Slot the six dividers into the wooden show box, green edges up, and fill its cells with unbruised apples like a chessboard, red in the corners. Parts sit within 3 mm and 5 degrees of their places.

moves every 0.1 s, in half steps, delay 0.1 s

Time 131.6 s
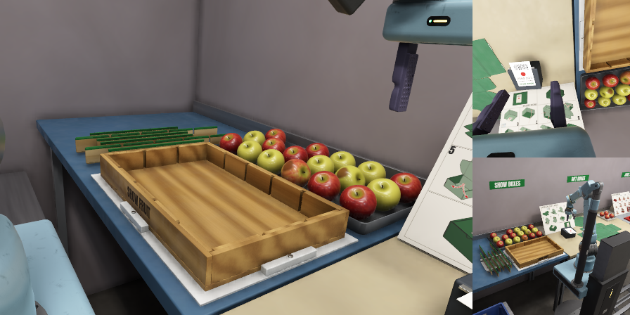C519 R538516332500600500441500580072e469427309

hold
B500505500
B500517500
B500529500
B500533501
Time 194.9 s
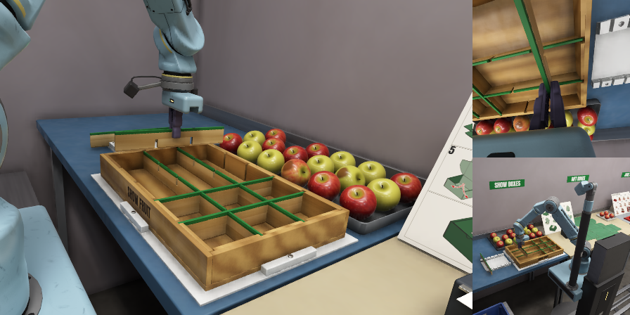C519 R466554430498600499441499581004e447448375

R508512488
R502504496
hold
hold
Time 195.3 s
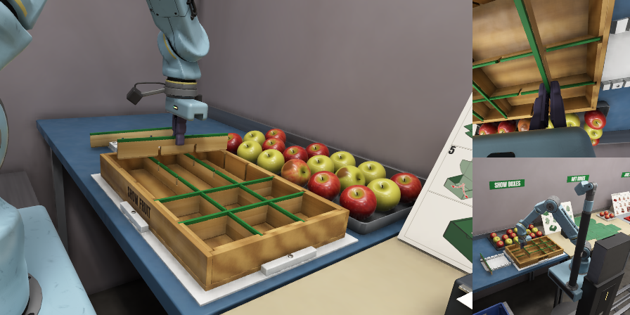C519 R468556427497600498441500581004e449447374

hold
R501504501
R501510501
R501512501
R501512501
R501510501
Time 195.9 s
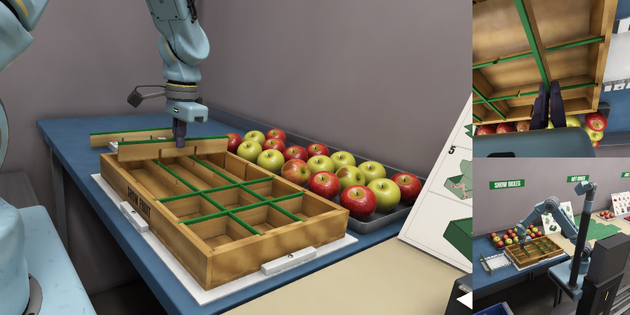C519 R468557428497600498441500581004e449448375

R503510503
R503510500501500499500
R500514500
R499522499503500497500
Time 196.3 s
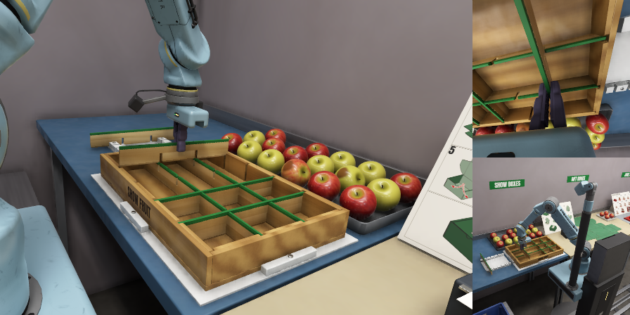C519 R469560428498600499441500581004e449449377

R499528499502500496500
R499530499502500496500
R499530499
R500524500
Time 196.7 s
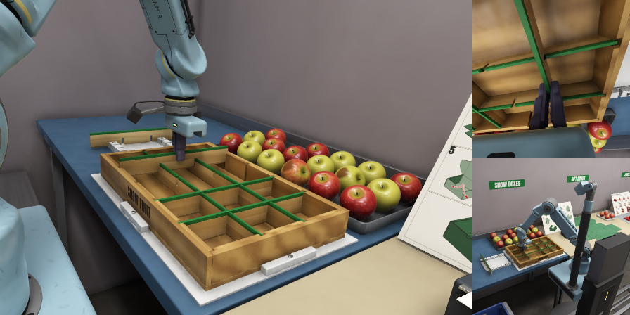C519 R468565428500600500441500581004e449451379

R500518500
R500510500
hold
hold
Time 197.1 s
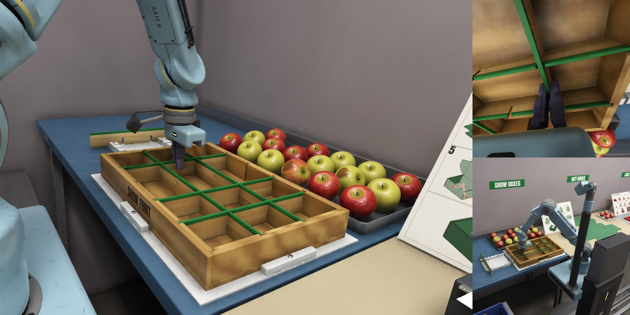C519 R468569428500600501441500581004e450453381

R500502500500500500510
hold
hold
hold
hold
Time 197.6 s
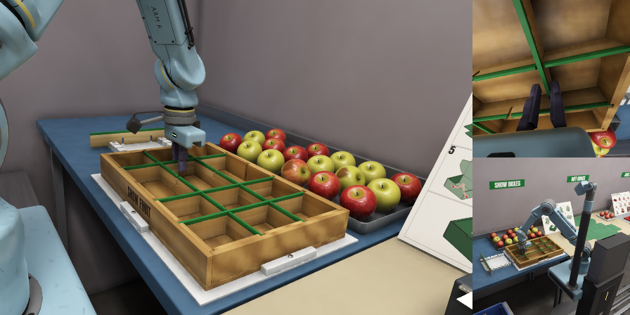C519 R468569427500600501441500581016e450454381

hold
R498486504
R494468508
R487446518501500499500
R480434532
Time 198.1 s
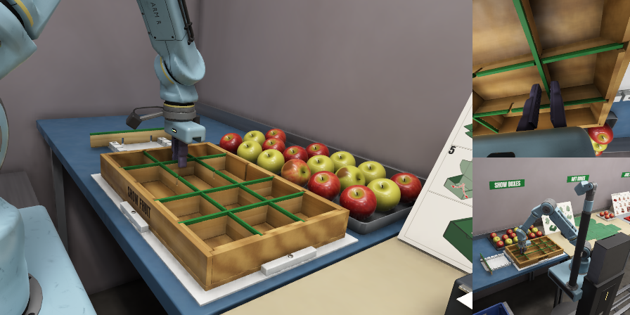C519 R468567428500600501441500581016e449452380

R467452558502500496500
R452482580503500494500
R443500591505500493500
R444502593506500495500
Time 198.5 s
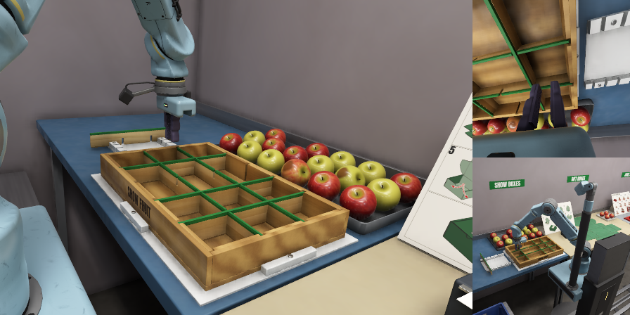C519 R461556440503600502441500581016e441451380

R447500590506500495500
R446502588503500494500
R444502590503500494500
R444504590506500495500
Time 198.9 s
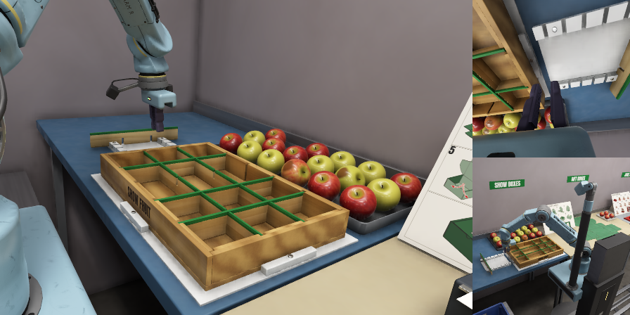C519 R448556460507600505441500581016e432461390

R446510588506500495500
R447514587506500495500
R453520582504500496500
R456522573504500496500
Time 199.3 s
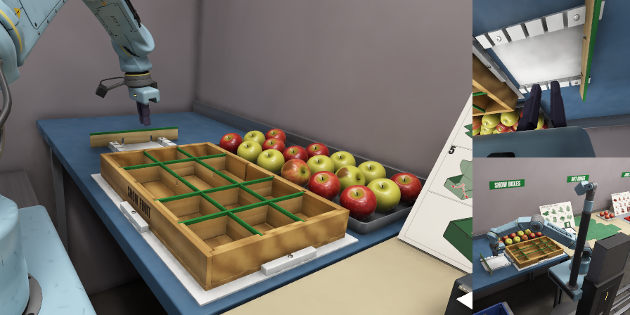C519 R436558479512599508441500581016e425477399

R467520558504500496500
R474516543
R486508524
R495504510
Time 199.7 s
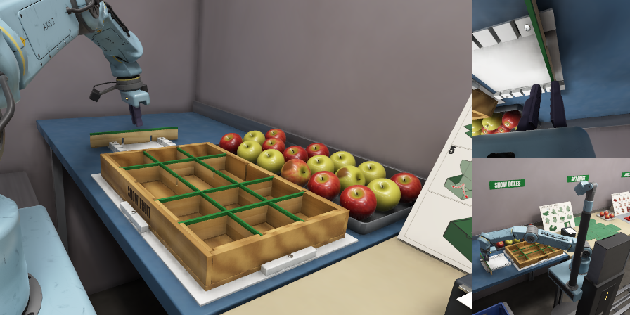C519 R429562492514598511441500581016e422495406

hold
hold
R500500500
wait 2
R500510500
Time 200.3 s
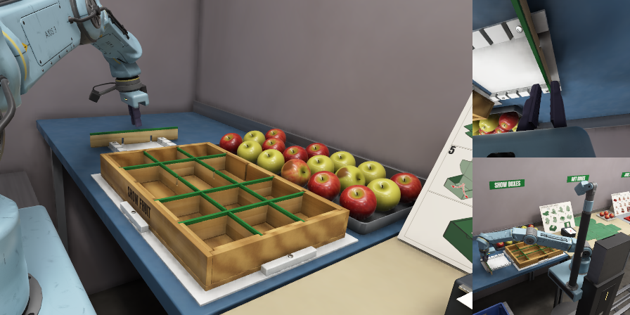C519 R428563493514598511441499581016e422498407

R500520500
R500530500
R500530497
R503524494
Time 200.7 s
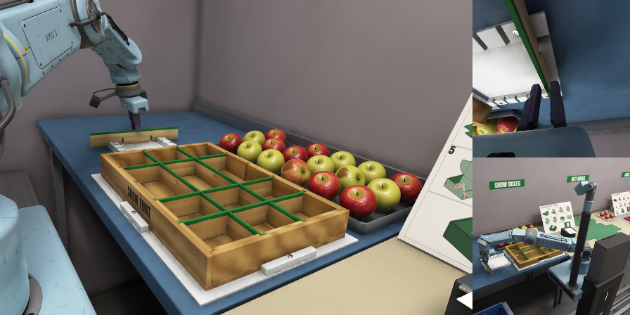C519 R428567493514598511441499581016e422499408

R505516493
hold
R501502499
R500500500
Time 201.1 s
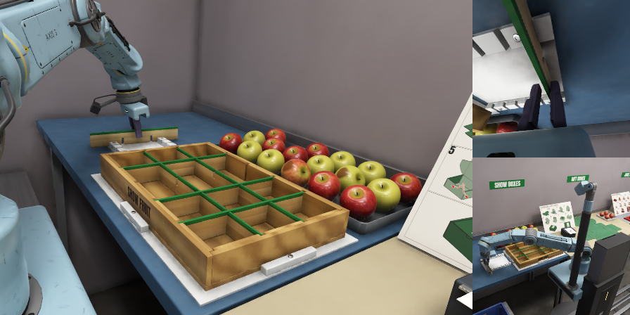C519 R429570492514598511441499581016e422499408

R500500500500500500484
hold
R500500500
hold
hold
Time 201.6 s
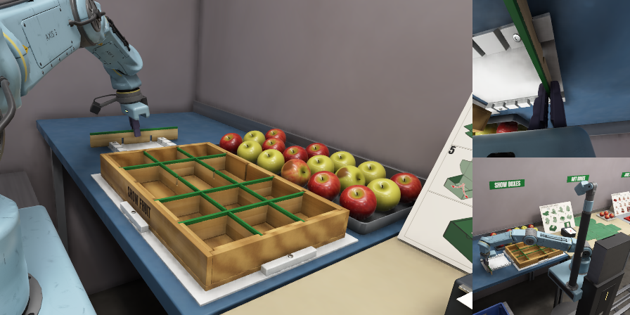C519 R429570492514598511441499581005e422499407

hold
hold
hold
R500484500
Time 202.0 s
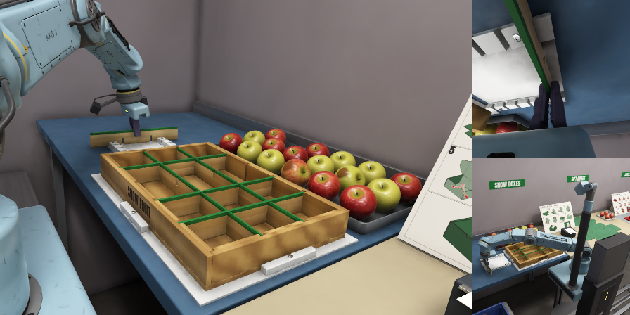C519 R429570492514598511441499581004e422499407

R500464500
R501432499
R505416493
R517434474
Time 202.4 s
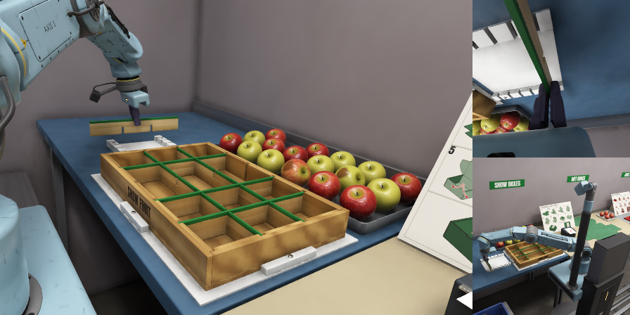C519 R429560492514598511441499581004e422495406

R530462453
R538480438
R545490425499500501500
R553498416
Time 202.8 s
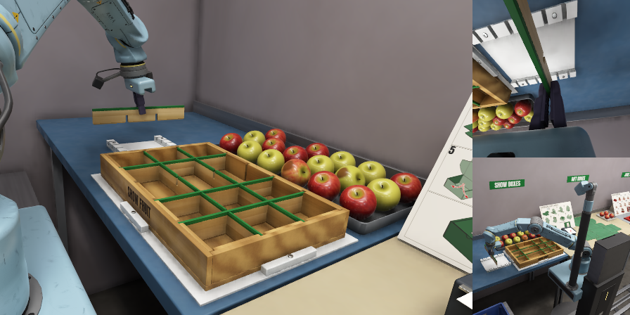C519 R436552481514598511441499581004e423478400

R556500410
R557500406497500500500
R557500409
R559502407
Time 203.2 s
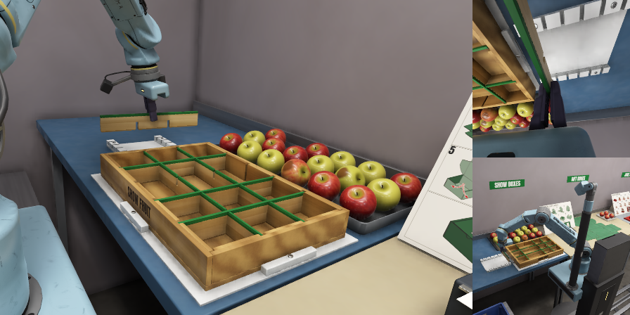C519 R448552461513599510441499580004e428461389

R557500409499500501500
R557500409
R559502407
R557502406499502501500
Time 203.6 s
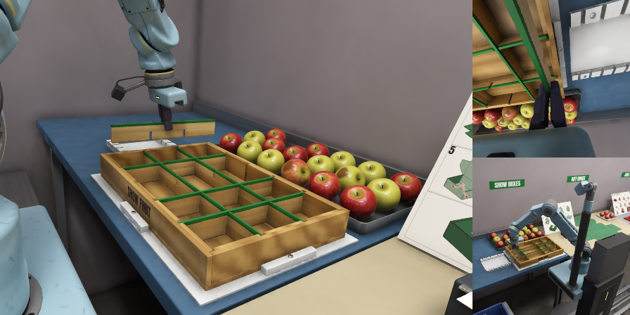C519 R461552441513599510441499580004e435449379

R557500409
R556500410499500501500
R554504412
R551506420497500500500
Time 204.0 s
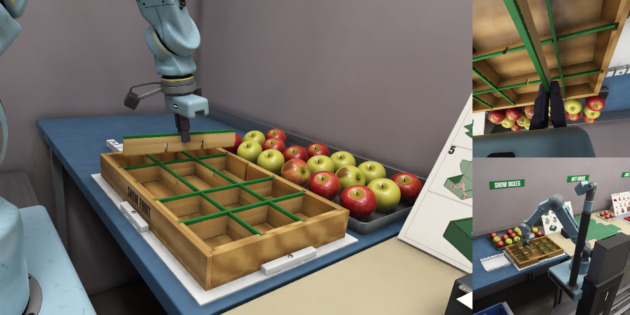C519 R472553424512599510441499581004e444442369

R536512445
R518516470
R508512488
hold
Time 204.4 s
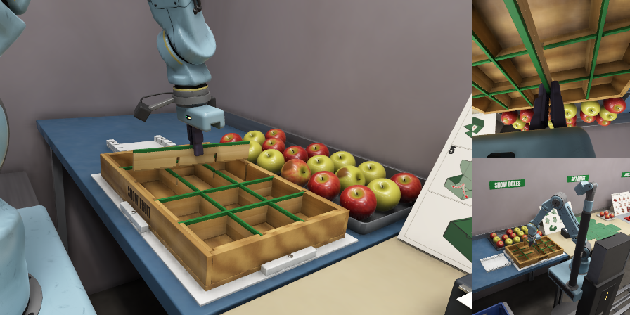C519 R480556411512599508441500581004e449440364

hold
hold
R500500500
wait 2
R500506500
R501510499
R503512500
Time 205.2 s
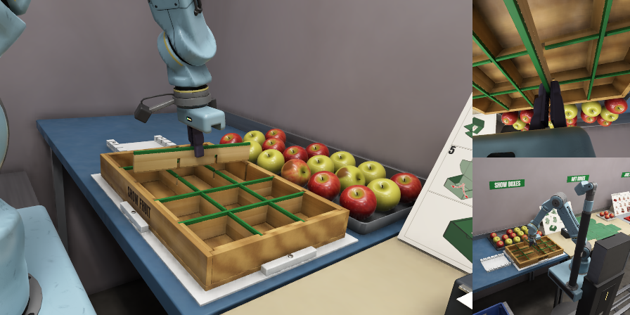C519 R480556411512599508441500581004e450440365

R500512500
R501512501
R503508503
R504510502
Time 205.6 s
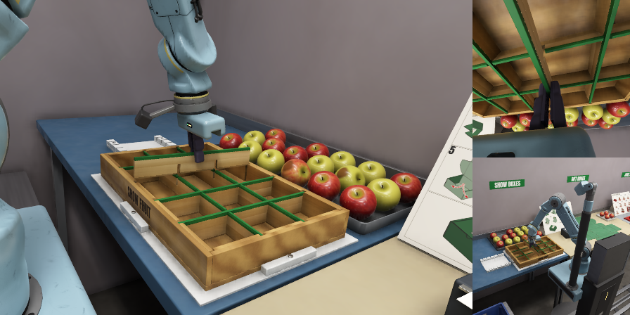C519 R480559411512599508441500581004e451441366

R500514500503500497500
R499522499
R497528497503500497500
R499530499
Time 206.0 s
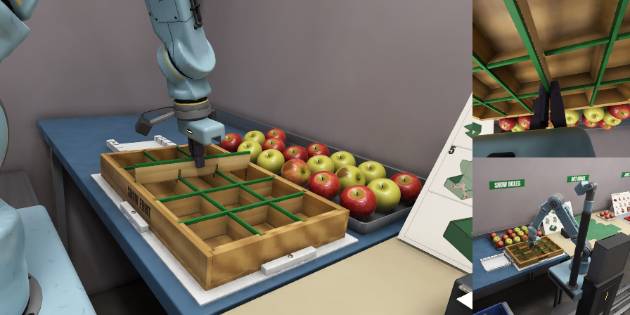C519 R481562411513599510441500581004e451443369

R500530500
R500526500
R500518500
R500508500
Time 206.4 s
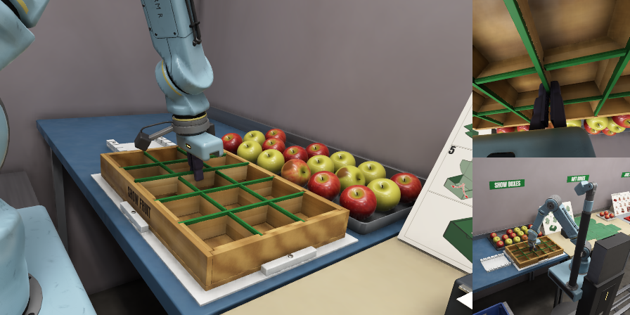C519 R480568411514599510441500581004e452446373

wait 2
R500500500
hold
R501500501
hold
R500500500500500500510
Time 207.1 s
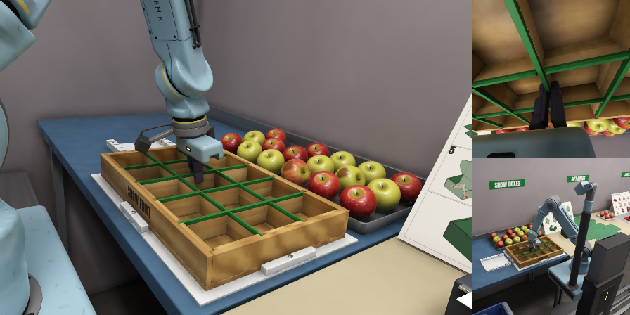C519 R481569411514598511441500581004e453447373

hold
hold
hold
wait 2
R497498503
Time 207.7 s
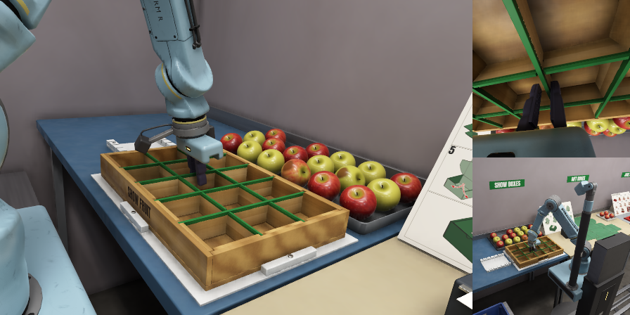C519 R481569411514598511441500581016e453447373

R494488505
R496450504
R500418508499498499500
R503438538496486496500
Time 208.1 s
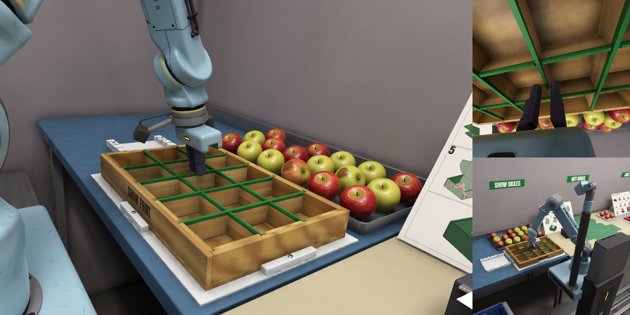C519 R480562412514598511441500581016e450444370

R506480574493476493540
R509502598492470491540
R507502602493468490540
R507500605493466487540
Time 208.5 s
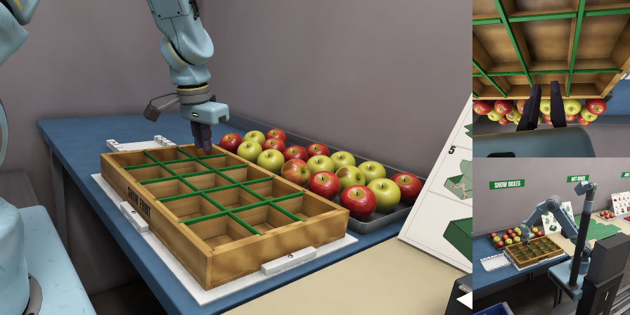C519 R481556428518598509428507569016e447445373

R507500605493466487540
R509500606495466488540
R509502606496466487540
R507504608498466486529
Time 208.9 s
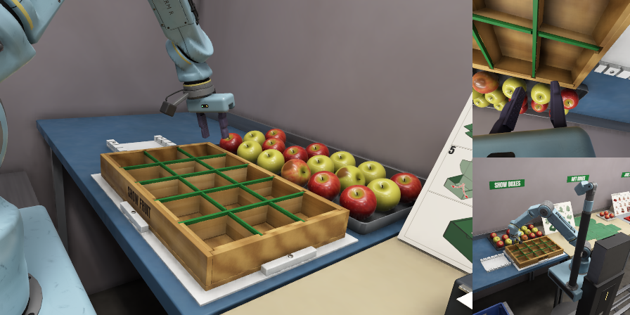C519 R483556451525597509414517547050e447456384

R506506606499466487500
R508510591498470489500
R507514578499476490500
R503518560500486494500
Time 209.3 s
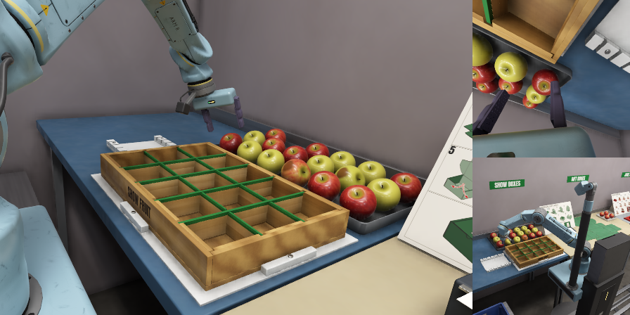C519 R484558472531594513407527525072e448470395

R503518544
R502510523
R501504507
hold
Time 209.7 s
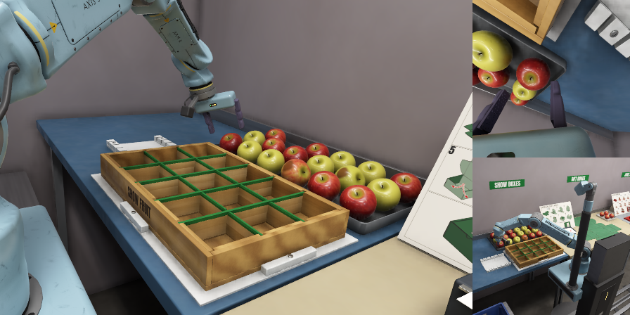C519 R485561480532594515407528522072e449480400

hold
hold
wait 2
R506516503
R511534506
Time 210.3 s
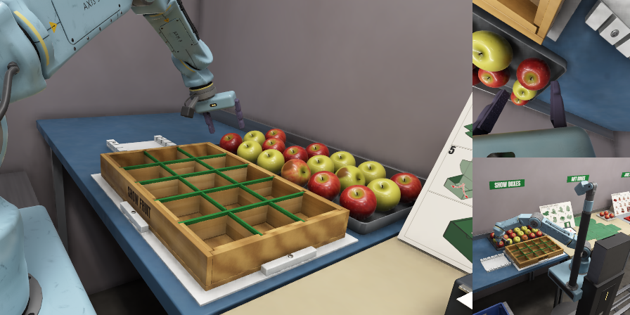C519 R485561480532594515407528522072e449480400

R515544508
R515540505
R513528502
R508514503
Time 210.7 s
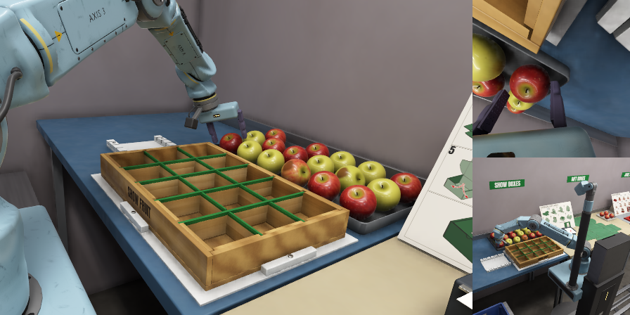C519 R487568481532594515407528522072e451487403

hold
R500502500
R500500500501500501490
R500500500
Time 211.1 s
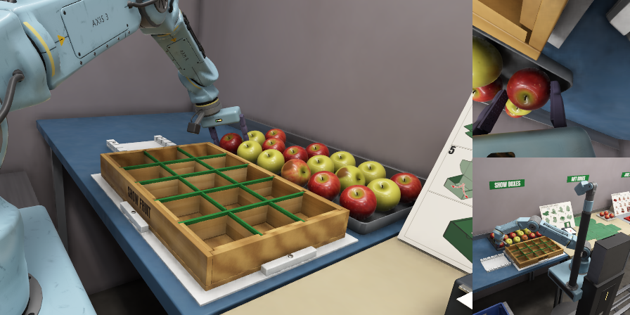C519 R489571481532594515407528522072e452488403

hold
hold
hold
R500500500500500500496
